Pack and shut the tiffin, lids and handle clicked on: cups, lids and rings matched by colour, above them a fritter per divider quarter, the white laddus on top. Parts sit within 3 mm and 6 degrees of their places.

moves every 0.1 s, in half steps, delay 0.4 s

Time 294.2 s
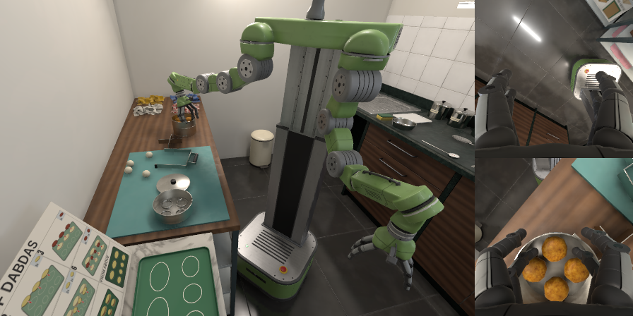C533 R431655588531593479445500416086t519449647i518551647m482539647r482464647e467584549 L612659344500600500420500561126t518574647i518426647m482426647r482574647e604618418

hold
R502498500
hold
Rm500495500r500505500
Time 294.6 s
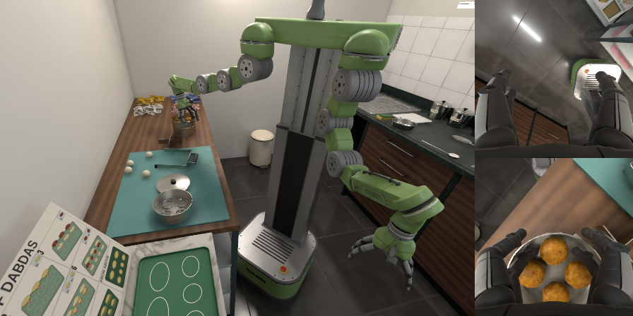C533 R431657588531593479445500416086t519449647i518551647m482539647r482464647e466584549 L612659344500600500420500561126t518574647i518426647m482426647r482574647e604618418

hold
Rr500505500
Rm500496500r500505500
Rm500496500r500505500
Rm500496500r500505500
Rm500496500r500506499
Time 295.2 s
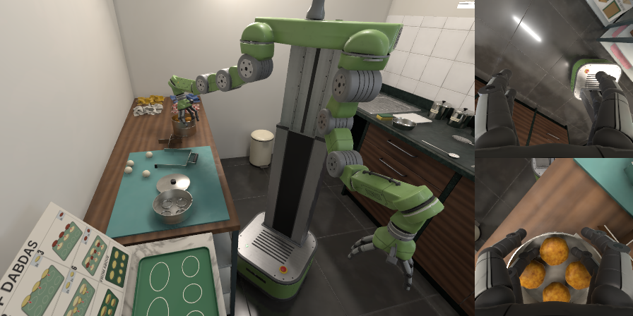C533 R431657589531593479445500416086t519449647i518551647m482535647r482468647e466584549 L612659344500600500420500561126t518574647i518426647m482426647r482574647e604618418

hold
Rr500506499
hold
Rr500506499
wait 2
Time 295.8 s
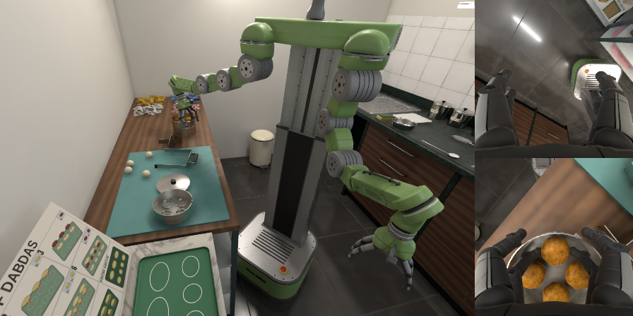C533 R431657589531593479445500416086t519449647i518551647m482534647r482473647e466584549 L612659344500600500420500561126t518574647i518426647m482426647r482574647e604618418

R502496498
hold
R504496498
hold
R504500498
hold
R502500500
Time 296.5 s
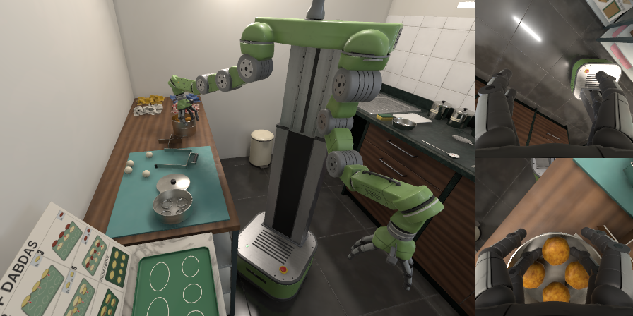C533 R431657588531593479445500416086t519449647i518551647m482534647r482474647e467585549 L612659344500600500420500561126t518574647i518426647m482426647r482574647e604618418

hold
hold
hold
Rm500506501r500496500
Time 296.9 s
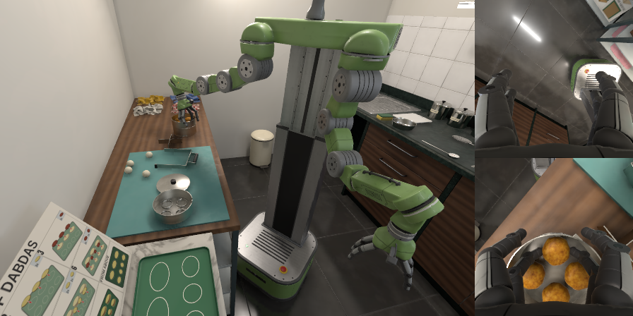C533 R431657588531593479445500416086t519449647i518551647m482534647r482474647e467585549 L612659344500600500420500561126t518574647i518426647m482426647r482574647e604618418

hold
Rm500506500r500496500
Rr500496500
Rm500502499
hold
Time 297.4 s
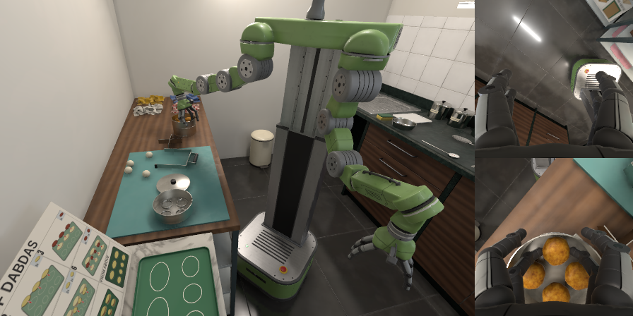C533 R431657588531593479445500416086t519449647i518551647m482536648r482473647e467585549 L612659344500600500420500561126t518574647i518426647m482426647r482574647e604618418

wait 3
Rm500494500r500504500
hold
Rm500494500r500504500
Rm500495500r500504500
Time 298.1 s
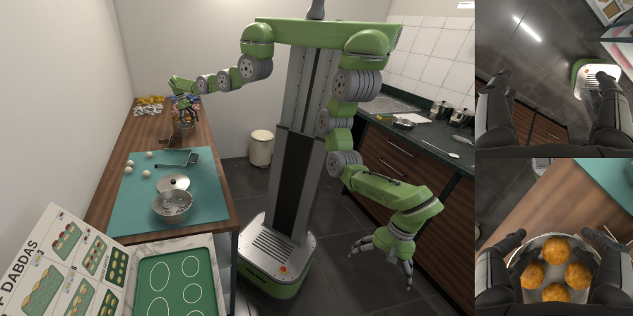C533 R431657588531593479445500416086t519449647i518551647m482541647r482468647e467585549 L612659344500600500420500561126t518574647i518426647m482426647r482574647e604618418

Rm500494500r500504500
Rm500494499r500505500
hold
hold
Rr500505499
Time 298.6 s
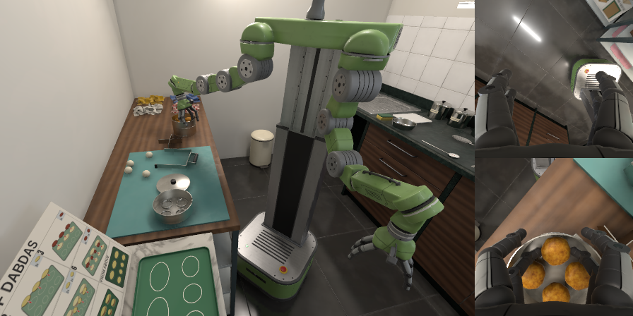C533 R431657588531593479445500416086t519449647i518551647m482534647r482472647e467585549 L612659344500600500420500561126t518574647i518426647m482426647r482574647e604618418

hold
hold
R504496500
R504494500
hold
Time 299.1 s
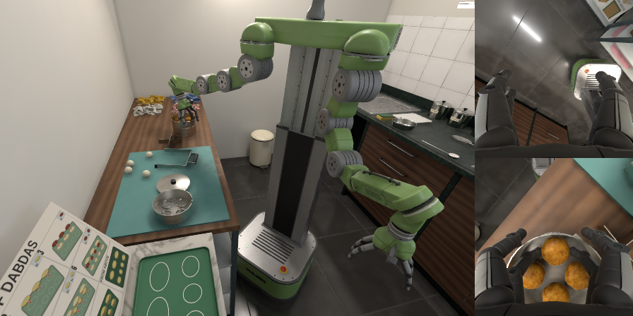C533 R431657588531593479445500416086t519449647i518551647m482533647r482473648e467585549 L612659344500600500420500561126t518574647i518426647m482426647r482574647e604618418

R502498502
R502500502
R502500500
hold
hold
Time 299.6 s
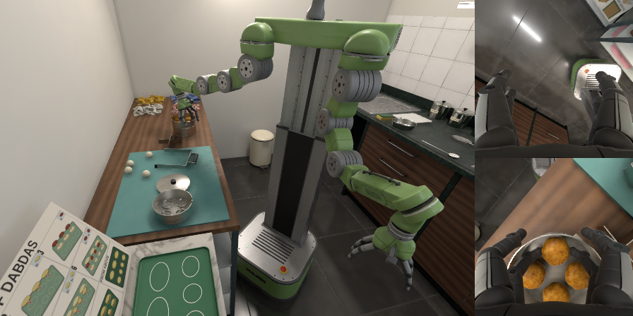C533 R431657588531593479445500416086t519449647i518551647m482533647r482473648e467585549 L612659344500600500420500561126t518574647i518426647m482426647r482574647e604618418

hold
Rm500505500r500496500
Rm500506501
Rr500495501
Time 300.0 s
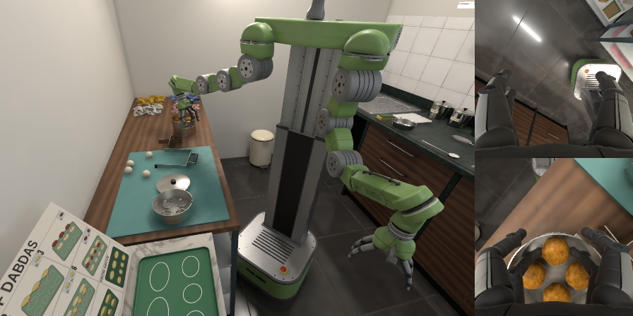C533 R431657589531593479445500416086t519449647i518551647m482533647r482473647e467584549 L612659344500600500420500561126t518574647i518426647m482426647r482574647e604618418

Rm500504500r500496500
Rm500501499
Rr500498499
Rr500498499
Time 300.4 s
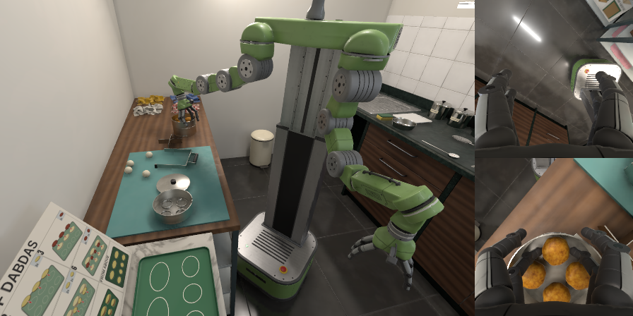C533 R431657589531593479445500416086t519449647i518551647m482537647r482470648e467584549 L612659344500600500420500561126t518574647i518426647m482426647r482574647e604618418

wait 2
R504476500
R502452498500502500500
R498438496500514500500
R495438495500528500500
R487454493500544500500e498464516
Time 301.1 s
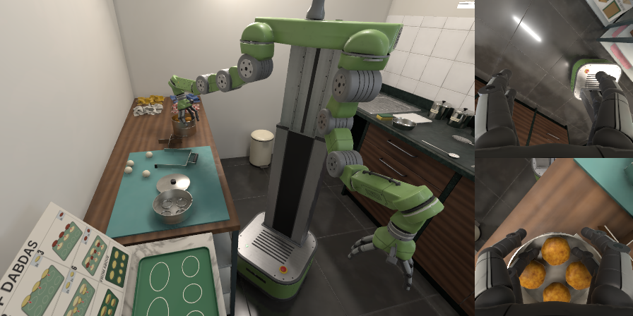C533 R431657588531593479445500416086t519449647i518551647m482539646r482466647e467585549 L612659344500600500420500561126t518574647i518426647m482426647r482574647e604618418

R481476490498558498500e496470519
R477490491498566500500e502490516
R475496491500568500500
R475496493500566500500
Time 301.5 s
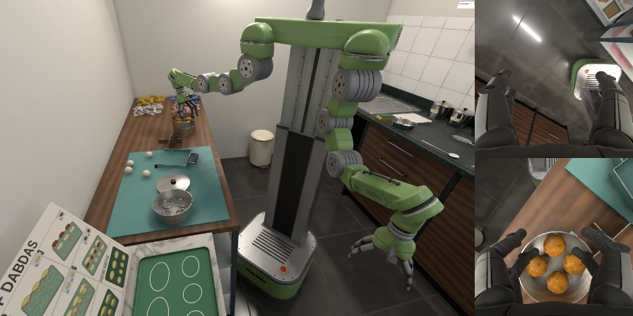C533 R430645588527593476434500425086t519449647i518551647m482539646r482466647e468581550 L612659344500600500420500561126t518574647i518426647m482426647r482574647e604618418

R477500493500566502500
R477500495500568502500
R477502493500568500500
R475502495500566500500
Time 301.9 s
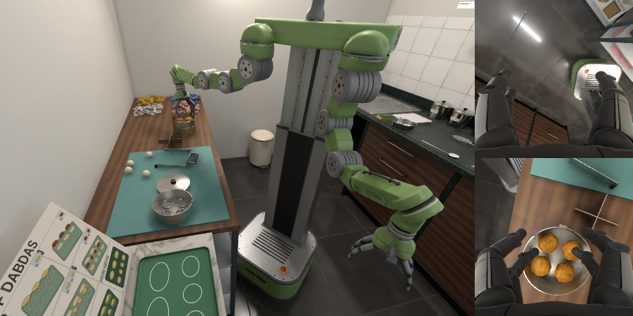C533 R424643586514593465407501463086t519449647i518551647m482539646r482466647e469581552 L612659344500600500420500561126t518574647i518426647m482426647r482574647e604618418

R475504497500566502500
R475504497498560502500
R477502497498552502500
R483500496500538500500
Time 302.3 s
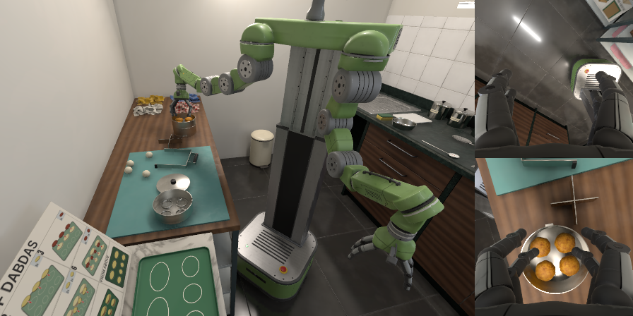C533 R418644585496593463401501512086t519449647i518551647m482539646r482466647e473591551 L612659344500600500420500561126t518574647i518426647m482426647r482574647e604618418

R490502497500524500500
R494500499500514500500
R498500498500508500500
hold
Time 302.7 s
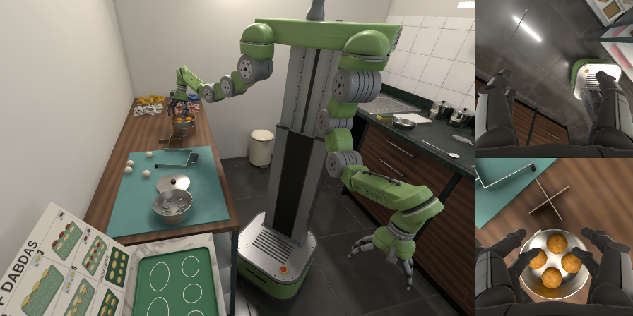C533 R412644584481593468413500550086t519449647i518551647m482539646r482466647e475598548 L612659344500600500420500561126t518574647i518426647m482426647r482574647e604618418

hold
hold
R501486490513484492500m500512500r500484500
R497476476527464487500
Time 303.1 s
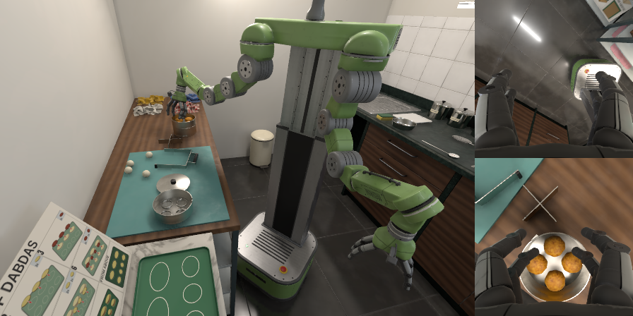C533 R410645584479593469419500558086t519449647i518551647m482539646r482466647e475599547 L612659344500600500420500561126t518574647i518426647m482426647r482574647e604618418

R494476465533450486500
R495486458531442486500
R495492458527438491500m500501500
R497498460524434495500
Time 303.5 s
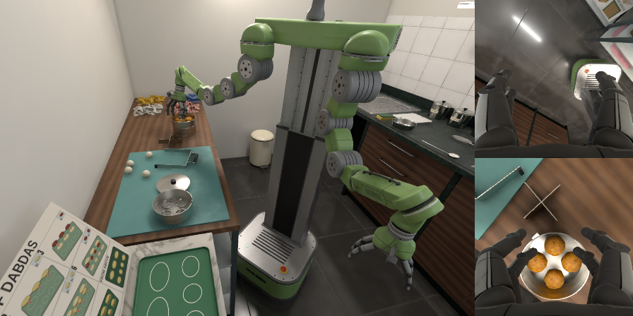C533 R410643582486596476412499548086t519449647i518551647m482547647r482455647e473599544 L612659345500600500420500561126t518574647i518426647m482426647r482574647e604618418

R502500466518432498500
R504500469512432501500
R503502471506430501500
R503504473502430500500
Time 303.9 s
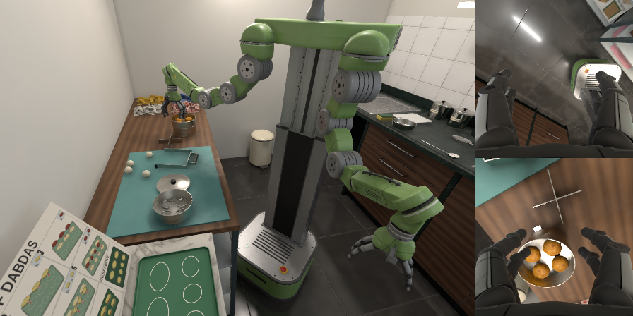C533 R409641574499600493400499505086t519449647i518551647m482551647r482450647e470601535 L612659344500600500420500561126t518574647i518426647m482426647r482574647e604618418

R501502476502430500500
R501502478500430500500
R501504478500430500500
R500506480500430500500
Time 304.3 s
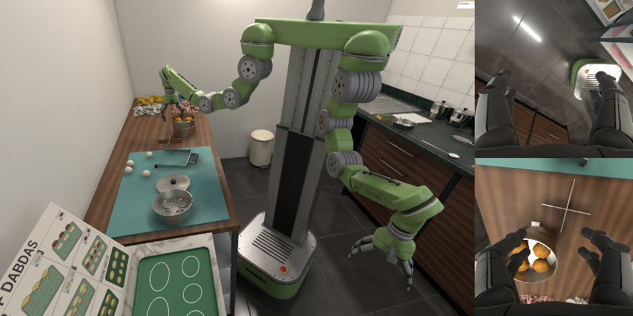C533 R410642568500600500410500456086t519450647i518551647m482551647r482450647e471604529 L612659344500600500420500561126t518574647i518426647m482426647r482574647e604618418

R498508482500430500500
R498510484498430500500
R496510484498430500500
R496514484500430498500
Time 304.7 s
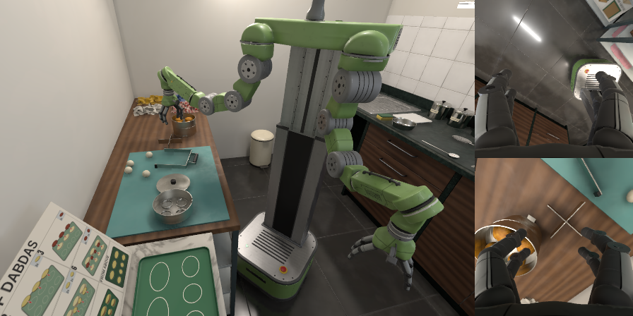C533 R409643563500600500449500414086t519450647i518551647m482551647r482450647e472604526 L612659344500600500420500561126t518574647i518426647m482426647r482574647e604618418

R494516487502432496500
R493518489501430492500
R491520489503432488500
R491524489506434483500
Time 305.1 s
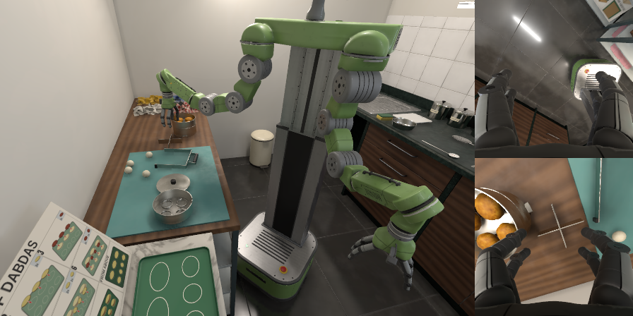C533 R408646560501600500498500400086t519450647i518551647m482551647r482450647e472603524 L612659344500600500420500561126t518574647i518426647m482426647r482574647e604618418

R491526491511436478500
R491526493517438474500
R491522493519450476500
R493520495519460478500
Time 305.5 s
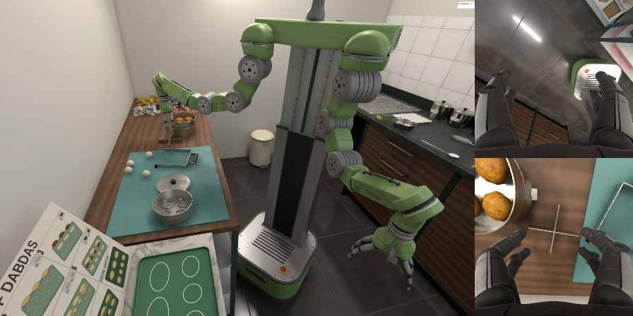C533 R406651558509599504541500409086t519449647i518551647m482551647r482450647e468601522 L612659344500600500420500561126t518574647i518426647m482426647r482574647e604618418

R496514497516472484500
R500508498513482490500
R502504500509490495500
R502502500506494497500
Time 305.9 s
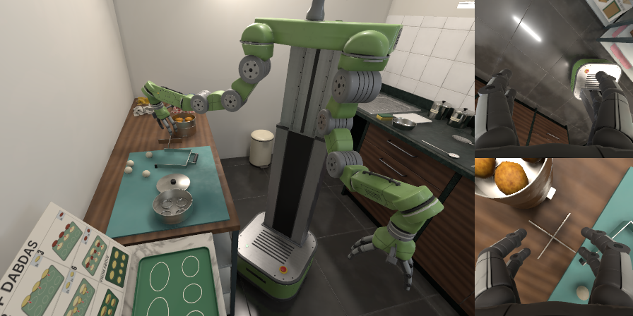C533 R404656557523595522572499431086t519449647i518551647m482551647r482450647e463598517 L612659344500600500420500561126t518574647i518426647m482426647r482574647e604618418

hold
R502500500
hold
hold
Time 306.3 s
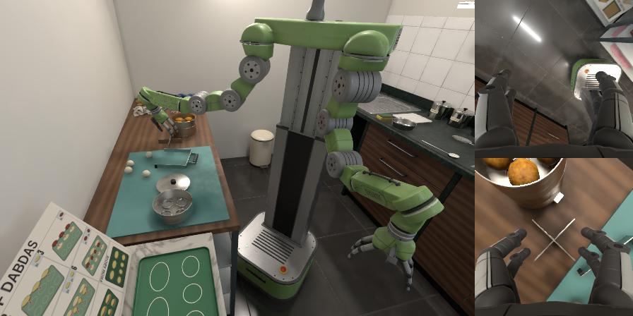C533 R404658557525591531578499438086t519449647i518551647m482551647r482450647e461599515 L612659344500600500420500561126t518574647i518426647m482426647r482574647e604618418

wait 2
Rm500494500r500506500
hold
Rm500494500r500506500
Rm500494500r500506500
Rm500494500r500506500
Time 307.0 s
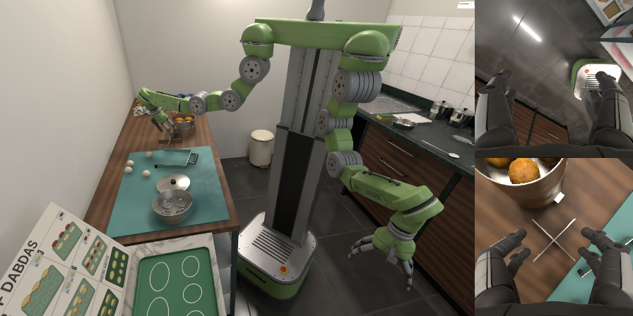C533 R404658557525591532579500438086t519450647i518551647m482550647r482450647e462599515 L612659344500600500420500561126t518574647i518426647m482426647r482574647e604618418

Rm500495500r500506500
Rm500495500r500505500
Rm500496500r500505500
Rm500496500r500504500
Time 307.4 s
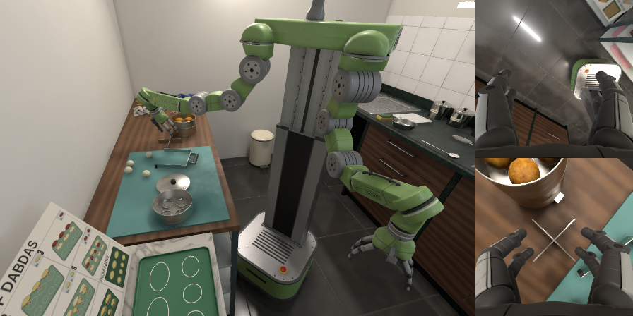C533 R404658557525591532579500438086t519449647i518551647m482543647r482458647e462599515 L612659344500600500420500561126t518574647i518426647m482426647r482574647e604618418

Rm500496500r500504500
Rm500496500r500504500
Rm500496500r500504500
R504500502m500487500r500512500
R509512509
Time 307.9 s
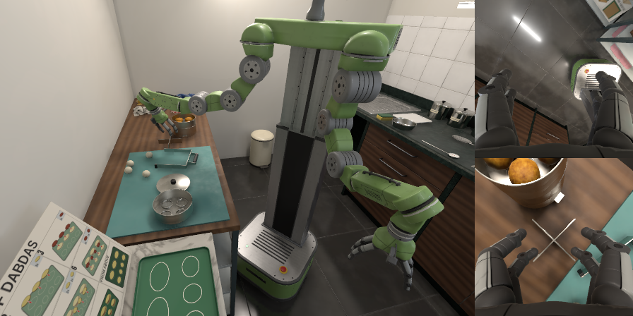C533 R404658557525591532579500438086t519449647i518551647m482535647r482466647e462599515 L612659344500600500420500561126t518574647i518426647m482426647r482574647e604618418

R514528516
R514540516500502500500m500496500
R511542511
R507534507r500501500
R504524502
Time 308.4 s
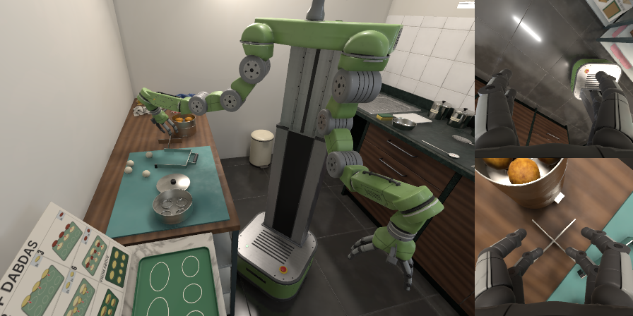C533 R405660558525591532579500438086t519449647i518551647m482524647r482476647e462600515 L612659344500600500420500561126t518574647i518426647m482426647r482574647e604618418

R502516500
R502510500
R502504502
hold
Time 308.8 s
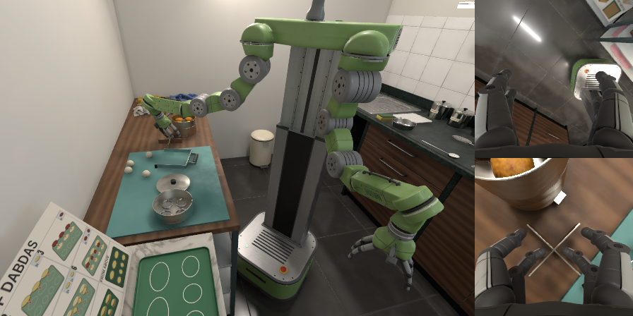C533 R406669560526591531578499437086t519449647i518551647m482522647r482479647e463602516 L612659344500600500420500561126t518574647i518426647m482426647r482574647e604618418

hold
hold
Rm500489500r500511500
hold
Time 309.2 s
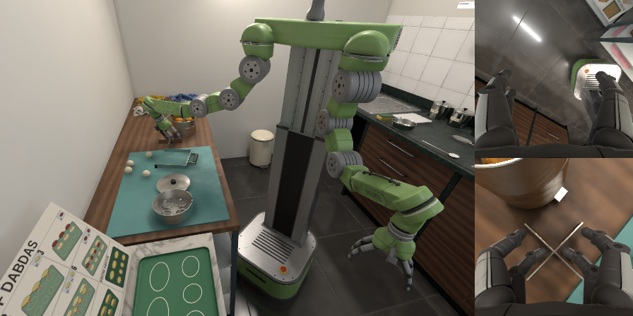C533 R406670560526591531578500437086t519449647i518551647m482522647r482479647e462603516 L612659344500600500420500561126t518574647i518426647m482426647r482574647e604618418

Rm500488499r500512499
Rm500491499r500508499
Rm500489497r500509497
Rm500488496r500510497
Rr500511496
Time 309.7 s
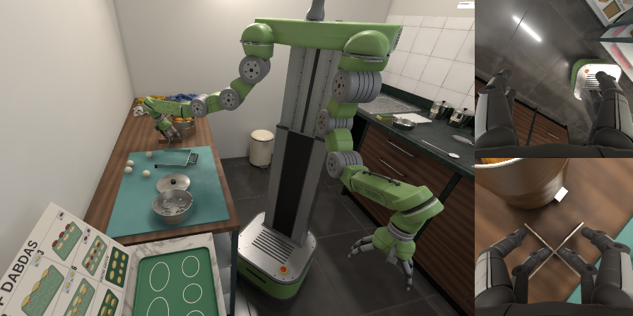C533 R406670560526591531578500437086t519449647i518551647m482513647r482488647e462603516 L612659344500600500420500561126t518574647i518426647m482426647r482574647e604618418

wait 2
R504476500
R504450502
R502420504
R505402505500498500500
R507388511
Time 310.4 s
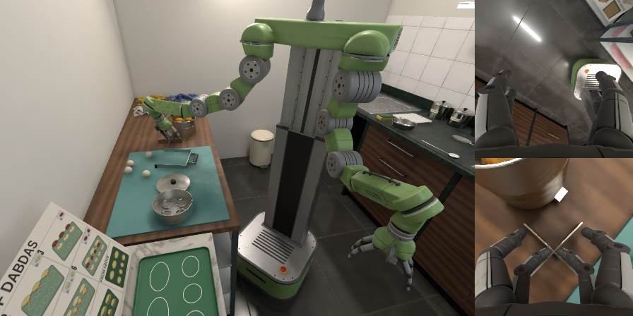C533 R406670560526591531578499437086t519449647i518551647m482511647r482489648e463603516 L612659344500600500420500561126t518574647i518426647m482426647r482574647e604618418

R511384523500496498500
R517388542500496498500
R526406561500496498500
R534452584500496500500
